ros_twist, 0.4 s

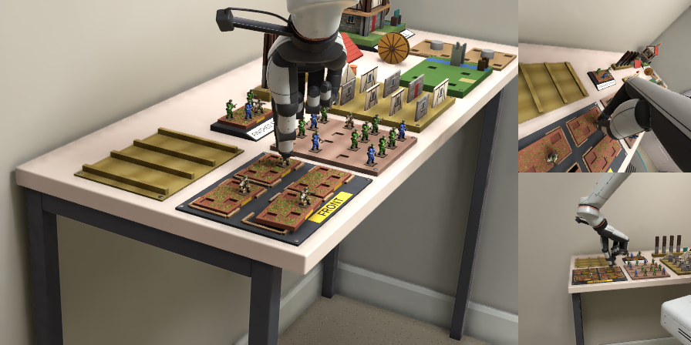R 623 113 48, 0 0 -100, 24 -97 0, 0, tips 21 56 177, 24 70 177, 9 62 102, -14 57 91, -30 56 82. Camera 427 1264 501, 18 -90 -40, -98 -22 5

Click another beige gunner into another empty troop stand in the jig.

twist: {linear: {x: -0.004, y: -0.002, z: -0.016}, angular: {x: 0.00, y: 0.00, z: 0.00}}
gripper: {position: 0.000}
thumb: {thumb_x: -0.003, thumb_y: 0.009, thumb_z: -0.001}
index: {index_x: -0.001, index_y: -0.008, index_z: -0.002}
middle: {middle_x: 0.000, middle_y: 0.000, middle_z: -0.010}
ring: {ring_x: 0.000, ring_y: 0.003, ring_z: -0.009}
little: {little_x: -0.001, little_y: 0.003, little_z: -0.008}
